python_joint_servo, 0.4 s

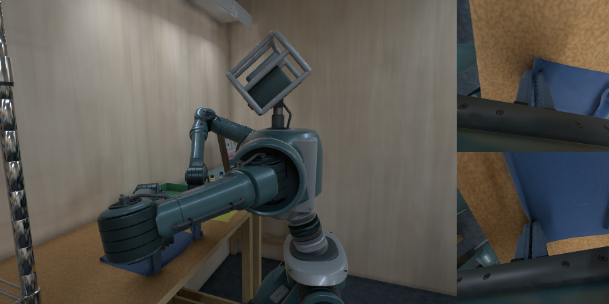R joints 115 9 -125 122 -84 50 28, 304 -16 13, 2 4 -100, 97 -25 1, 2. L joints 82 56 -94 125 -98 82 -34, 354 190 13, -1 -4 -100, 97 -25 0, 7. Torso joints 348. Base. Camera 8 837 434, 20 -97 -14, -98 -20 -2
right.servo_j([2.009, 0.155, -2.184, 2.133, -1.471, 0.866, 0.494])
right.gripper.move(0.002)
left.servo_j([1.433, 0.969, -1.643, 2.187, -1.716, 1.430, -0.601])
left.gripper.move(0.007)
torso.move(0.348)
base.move(0.000, 0.000, 0.000)

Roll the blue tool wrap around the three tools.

right.servo_j([2.080, 0.235, -2.108, 2.118, -1.328, 0.958, 0.360])
right.gripper.move(0.005)
left.servo_j([1.537, 0.940, -1.599, 2.142, -1.590, 1.499, -0.626])
left.gripper.move(0.006)
